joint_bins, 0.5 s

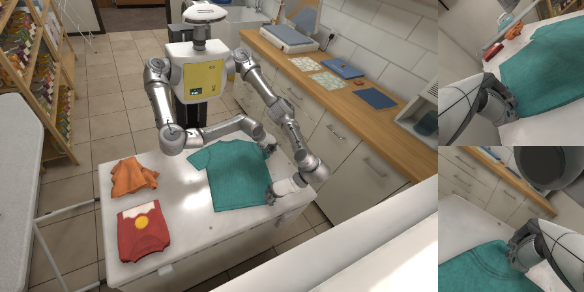R joints 75 23 -74 107 64 -53 21, 525 187 25, 1 4 -100, 16 99 4, 0, tips 19 51 129, 23 64 134, 7 61 132, -11 65 131. L joints 74 20 -36 43 90 -89 -70, 771 72 27, 0 -3 -100, 17 99 -3, 8, tips 16 -37 135, 25 -61 136, 6 -61 136, -11 -64 131. Torso joints 636. Base. Camera 1039 -381 829, -58 33 -74, 41 91 9

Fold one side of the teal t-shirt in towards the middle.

127 129 128 129 128 128 128 0 129 130 127 128 125 127 128 125 128 128 125 128 128 126 128 127 127 129 128 0 129 118 125 127 136 126 128 134 127 128 135 128 128 128 128 128
